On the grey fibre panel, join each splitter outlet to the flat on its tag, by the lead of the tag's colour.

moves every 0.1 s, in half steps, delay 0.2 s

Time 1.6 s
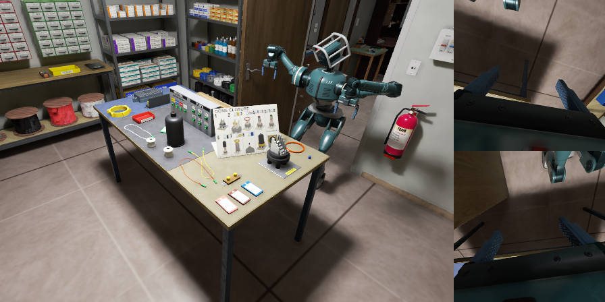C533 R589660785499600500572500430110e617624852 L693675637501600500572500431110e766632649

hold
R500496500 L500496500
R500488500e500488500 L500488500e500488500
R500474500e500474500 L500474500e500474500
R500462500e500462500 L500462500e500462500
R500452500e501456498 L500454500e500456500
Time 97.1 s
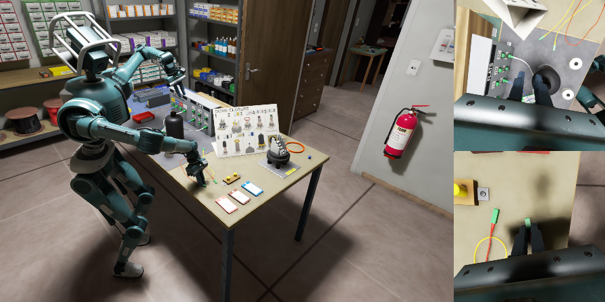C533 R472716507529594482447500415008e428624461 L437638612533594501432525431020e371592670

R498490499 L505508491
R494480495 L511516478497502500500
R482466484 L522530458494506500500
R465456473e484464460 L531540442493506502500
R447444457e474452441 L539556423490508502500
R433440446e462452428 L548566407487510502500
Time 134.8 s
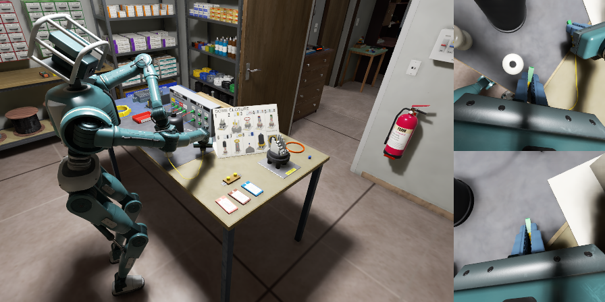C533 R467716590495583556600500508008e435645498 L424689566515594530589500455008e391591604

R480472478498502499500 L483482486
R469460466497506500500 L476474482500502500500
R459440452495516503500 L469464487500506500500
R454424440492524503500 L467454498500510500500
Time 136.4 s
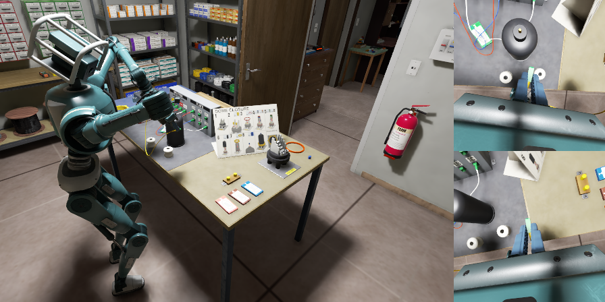C533 R438653542540587531563499422008e440586458 L405648592533593518553498415008e342577635

R480444459502528494500 L490464536504516498500
R488464474503518497500 L493476523503512500500
R495482488501510498500 L497490510
L499496504
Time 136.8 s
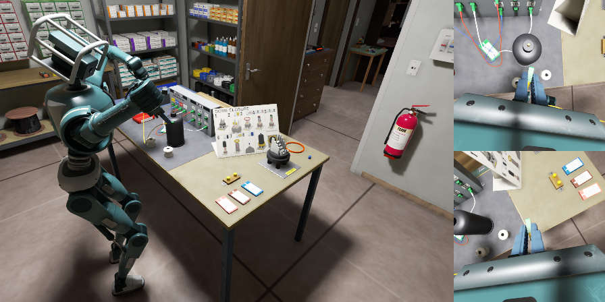C533 R432639532551583522541499409008e433576452 L402638601537592516540499408008e325585641

hold
hold
hold
B501501503
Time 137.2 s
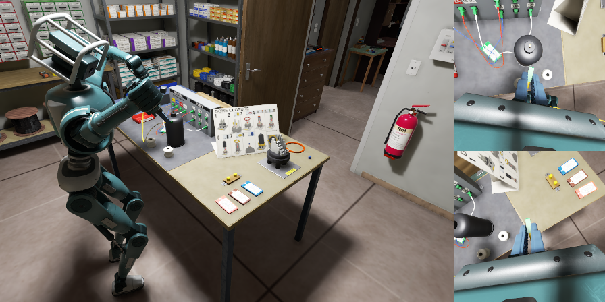C533 R432638531552583521538500408008e432575452 L401637602537592516539500408008e323586642

B502505512
B505511525
B508518540
L499502504498500499500 B511524553
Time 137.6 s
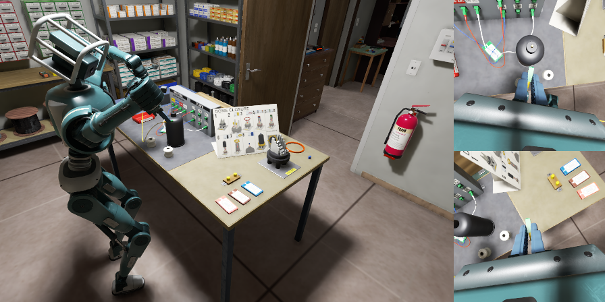C533 R431638534551583523540500408008e433575454 L400637604537591517541500409008e322586642

B512528564
B514531571
B514533576
B514535578
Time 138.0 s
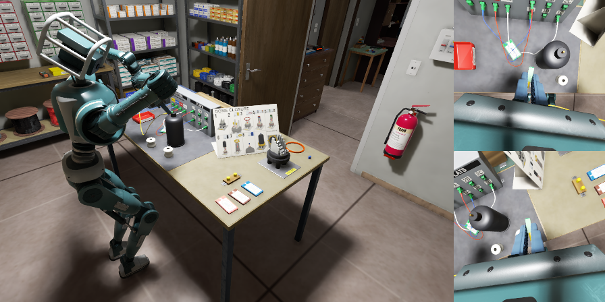C533 R427638560547583530554500416008e440575478 L384638625534591522555499416008e303586649

B514534577
B514532572
B512528565
B510524555
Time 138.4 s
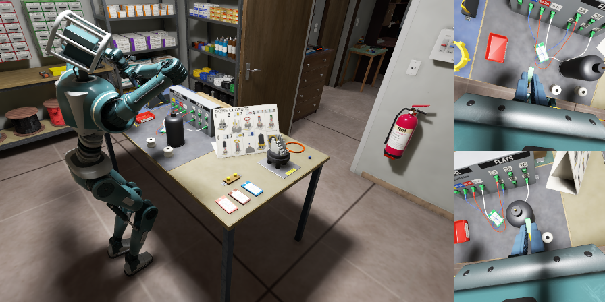C533 R414638595539583540572500430008e445575517 L358638648529591529572499430008e274586654

B508519543
B506513529
L503498497502500501500 B503506515
L503498497
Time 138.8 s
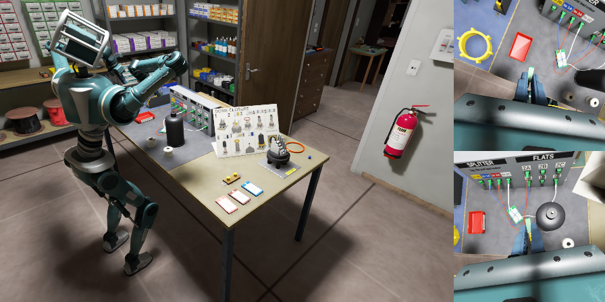C533 R400638616533583545581500441008e443575546 L337638660524591533581499442008e251586653

hold
hold
hold
hold
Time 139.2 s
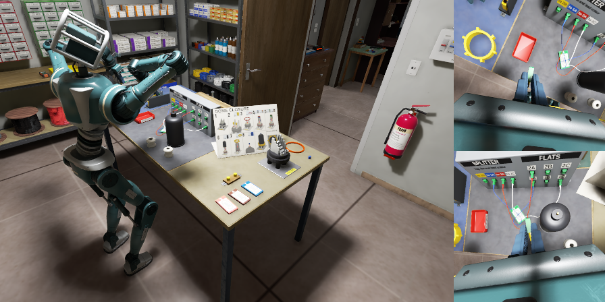C533 R400638617532583546582500443008e442575551 L336637661523591534582500443008e248586653

hold
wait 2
R509504505 L509506508
R521510513500502500500 L520514517500502500500
R539520522500504500500 L538528532499504502500
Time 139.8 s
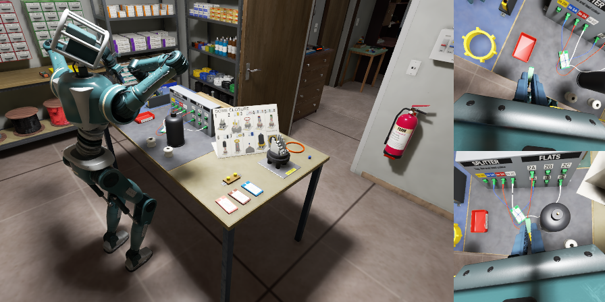C533 R399638617532583546582500443008e442575551 L336637661523591534582500443008e248586653

R555528531500506500500 L556538545499506502500
R573538541500508500500 L574550561499508502500
R583544550502508501500e524538497 L587558571499508502500e588498536
R589546552502510501500e520536498 L591564578497508500500e596506535
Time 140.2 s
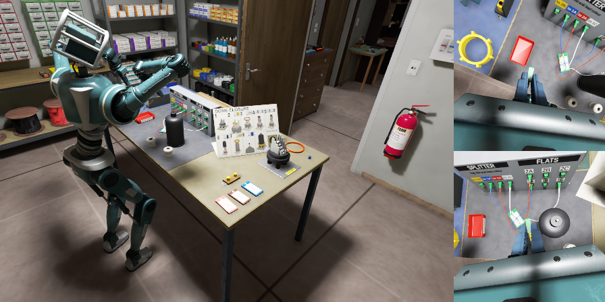C533 R406641621533583545581500441008e445579550 L343643667523592532581500441008e255585656

R589548552500510500500e517536504 L593566579497510500500e598516533
R586552550500510500500e515540510 L593568576497510500500
R583560547500508500500e511540515 L591572572499510502500
R574570542503510500500 L586580568500510500500
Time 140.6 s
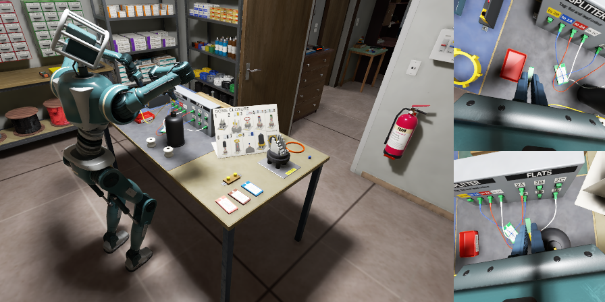C533 R425651631536583542576500435008e449587551 L361656682524593529577500436008e275586664

R565578537503510500500 L580588563500510500500
R555586531501508498500 L571596555498508499500
R545588525500508500500 L565596547498508499500
R533578517500506500500e499538526 L553586537500508500500
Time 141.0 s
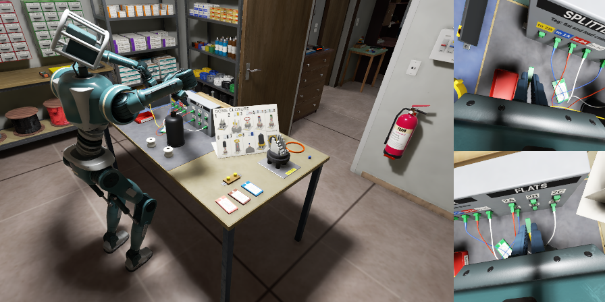C533 R441665640539583540572500430008e452596555 L378672696524594526572501431008e295597668

R524562512500504500500e497528521 L538568527500506500500
R513540506501502498500 L521546515
R505524504 L511528509
R502510501 L505512504
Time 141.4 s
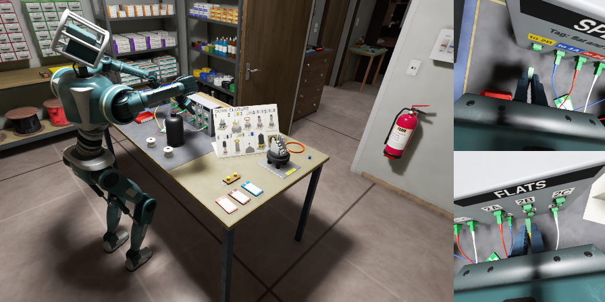C533 R449681644541583538569499427008e452604560 L389690704525594523568500427008e309611669

hold
hold
hold
hold
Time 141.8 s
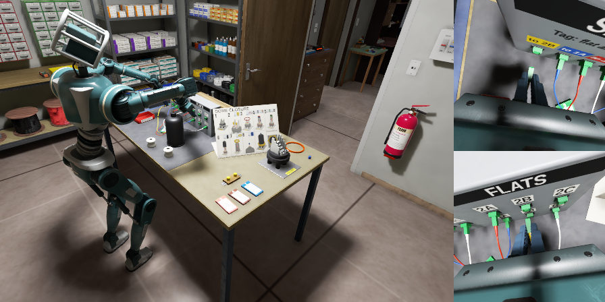C533 R449685645541583538569499427008e452606561 L391694705525594523568500427008e311614668

L506502502
L510504506500502500500
L518506513499504502500
L521506515500504500500
L520506514
